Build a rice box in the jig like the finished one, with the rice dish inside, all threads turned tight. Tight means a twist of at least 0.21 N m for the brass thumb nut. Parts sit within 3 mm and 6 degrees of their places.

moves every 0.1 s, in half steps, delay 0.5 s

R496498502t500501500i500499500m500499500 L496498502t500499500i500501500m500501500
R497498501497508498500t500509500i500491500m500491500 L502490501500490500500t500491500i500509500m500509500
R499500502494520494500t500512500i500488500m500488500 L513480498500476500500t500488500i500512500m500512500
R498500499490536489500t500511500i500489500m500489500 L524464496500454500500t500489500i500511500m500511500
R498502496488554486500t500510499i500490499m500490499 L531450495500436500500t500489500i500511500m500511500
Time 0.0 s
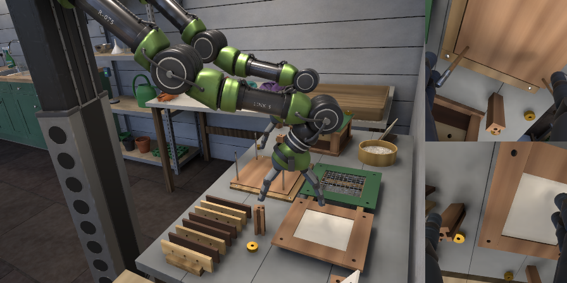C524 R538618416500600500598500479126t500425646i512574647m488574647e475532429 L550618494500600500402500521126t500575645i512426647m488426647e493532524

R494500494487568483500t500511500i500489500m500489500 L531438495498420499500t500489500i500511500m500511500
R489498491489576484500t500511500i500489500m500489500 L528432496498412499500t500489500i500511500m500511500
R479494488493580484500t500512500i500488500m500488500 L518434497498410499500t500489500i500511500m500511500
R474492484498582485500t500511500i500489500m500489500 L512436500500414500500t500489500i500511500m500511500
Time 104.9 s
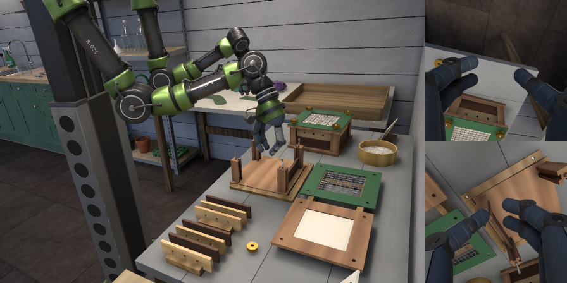C524 R525602450494599510451489586015t500483645i512515647m488515646e434560463 L529591586500600500539500592041t500530645i512471646m488471646e441566569

R383538415499570502500
R386536417499570502500
R391534420497568501500
R404530430497558501500
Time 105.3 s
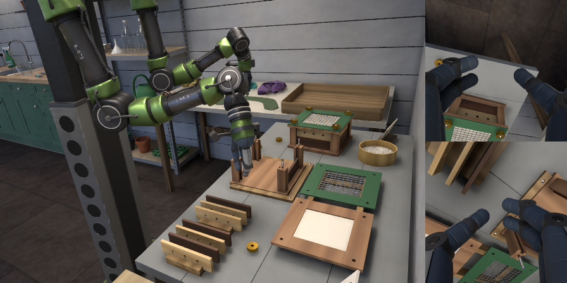C524 R506608435500599510491490599015t500483645i512515647m488515646e420564461 L529591586500600500539500592041t500530645i512471646m488471646e441566569

R422524444497546501500
R447516463499532502500
R472508481
hold
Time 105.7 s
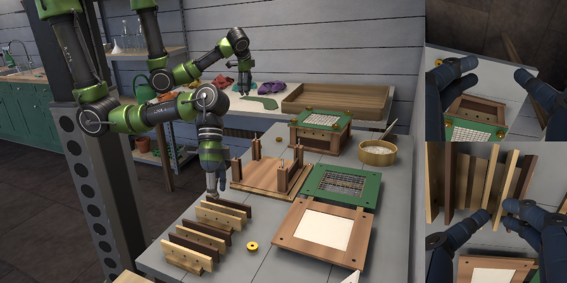C524 R487614421504599509532490594015t500483645i512515647m488515646e409565462 L529591585500600500539500592041t500530645i512471646m488471646e441566569

hold
hold
hold
hold
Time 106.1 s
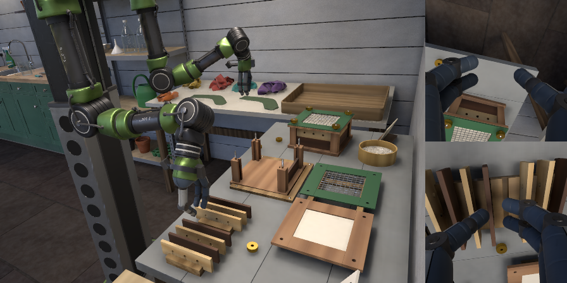C524 R476618413505600508552491585015t500483645i512515647m488515646e406566463 L529591585500600500539500592041t500530645i512471646m488471646e441566569

hold
R499500502
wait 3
R497512501
R496528500
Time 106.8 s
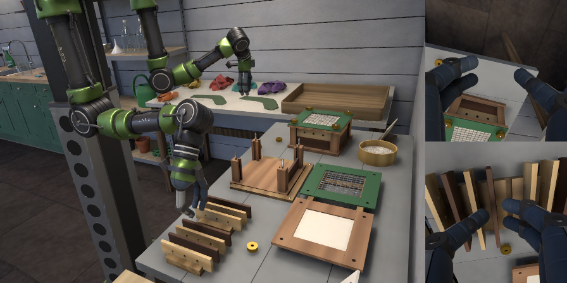C524 R476618413505600508552491585015t500483645i512515647m488515646e406566463 L529591585500600500539500592041t500530645i512471646m488471646e441566569

R497542498
R497548498497500501500
R497546498
R497538501
R497522501
hold
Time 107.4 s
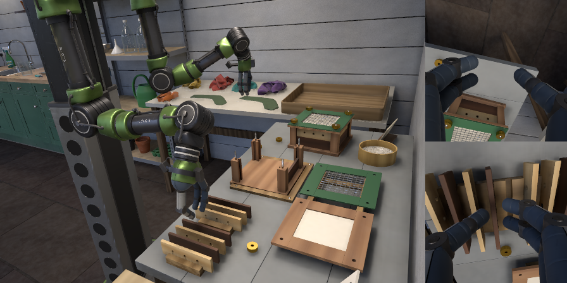C524 R476621413505600508552491585015t500483645i512515647m488515646e405566463 L529591585500600500539500592041t500530645i512471646m488471646e441566569

hold
hold
hold
hold
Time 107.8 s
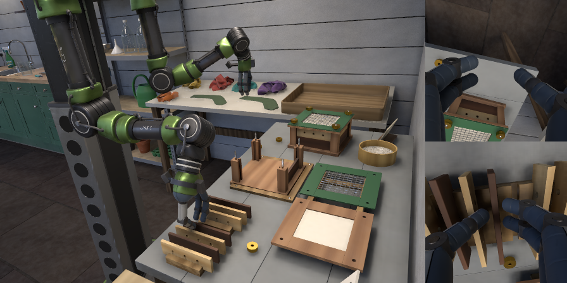C524 R476628413504600507552492585015t500483645i512515647m488515646e406566463 L529591585500600500539500592041t500530645i512471646m488471646e441566569

hold
Rt500505500i500495500m500496500
hold
Ri500495500m500496500
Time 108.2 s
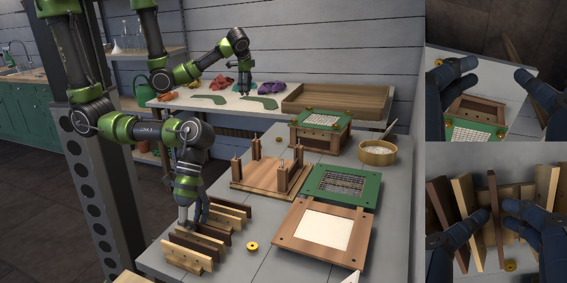C524 R476629413504600506552492585015t500483645i512515647m488515646e406566463 L529591585500600500539500592041t500530645i512471646m488471646e441566569

Rt500505500i500495500m500496500
Rt500500501i500495500m500496500
Rt500501500i500499500m500499500
Rt500512494i500490495m500492496
Rt500524486i500482491m500483492
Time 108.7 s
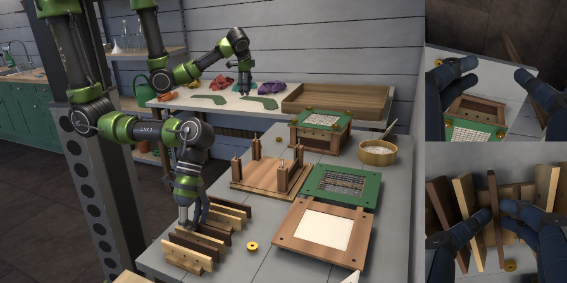C524 R476629413504600506552492585008t500487645i512512647m488512646e406566463 L529591585500600500539500592041t500530645i512471646m488471646e441566569

Rt500531480i500476487m500477488
Rt500529481
R498486499t500528483i500476487m500477488
R498464499
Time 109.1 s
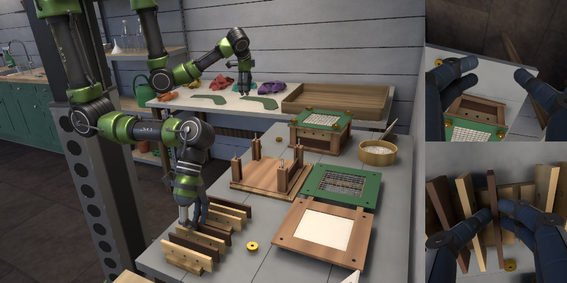C524 R476629413504600506552492585004t500488646i512510647m488510646e406566463 L529591586500600500539500592041t500530645i512471646m488471646e441566569

R499432502500498500500
R501402503
R505386515501492498500
R513388529501484498500
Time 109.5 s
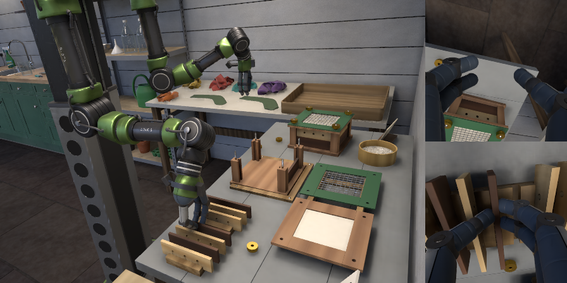C524 R476628413504600507552492585001t500491644i512509646m488510646e406566463 L529591585500600500539500592041t500530645i512471646m488471646e441566569

R525404552502470501500
R537426578502454501500
R549446600502440501500
R557462618503430499500
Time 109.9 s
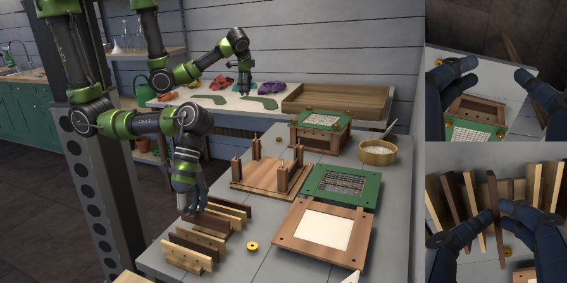C524 R476617413504600506552492585001t500491644i512509646m488510646e405566463 L529591585500600500539500592041t500530645i512471646m488471646e441566569

R562470626503424499500
R563474632503422499500
R565476633503422499500
R567476634503422499500
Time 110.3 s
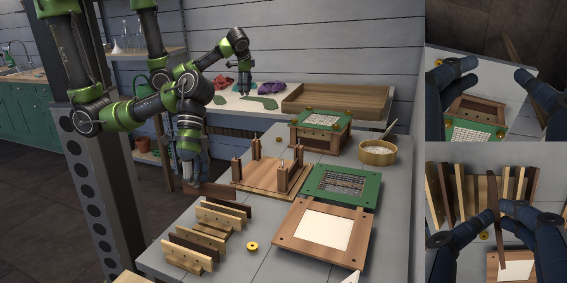C524 R482600425503600508530492595001t500491644i512509646m488510646e406566463 L529591585500600500539500592041t500530645i512471646m488471646e441566569

R567476634503422499500
R567476634503420499500
R564476630504422500500
R562478626504426500500
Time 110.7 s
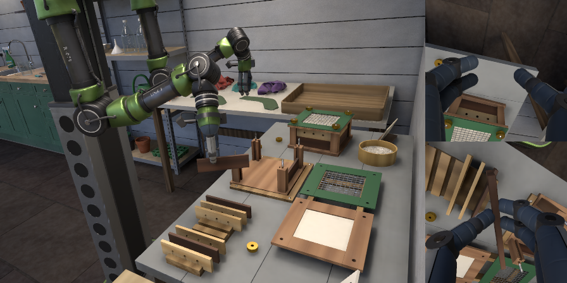C524 R493596446498600509485491599001t500491644i512509646m488510646e409565464 L529591586500600500539500592041t500530645i512471646m488471646e441566569

R555488610503434499500
R544506590503446499500
R532532564502462501500
R518562539502476501500
